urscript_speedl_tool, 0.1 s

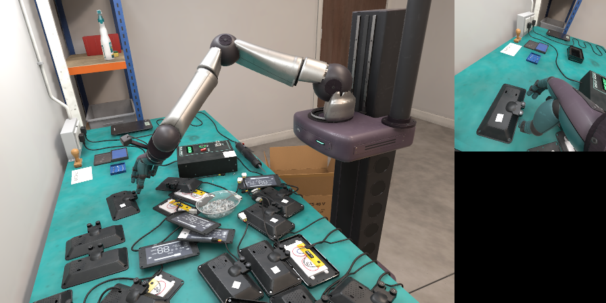R -329 491 861, -39 91 -16, -38 0 93, 55, tips 15 12 124, 24 82 125, 6 82 125, -10 40 66, -21 39 60. Camera 554, -3 41 91, 100 7 0

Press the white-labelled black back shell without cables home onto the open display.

speedl(in_tool([0.007, 0.017, 0.035, 0.06, 0.04, -0.18]), a=5)
rq_move(123)
set_thumb([0.000, 0.040, 0.000])
set_index([0.000, -0.048, 0.001])
set_middle([0.000, -0.048, 0.000])
set_ring([0.000, 0.000, 0.000])
set_little([0.000, 0.000, 0.000])
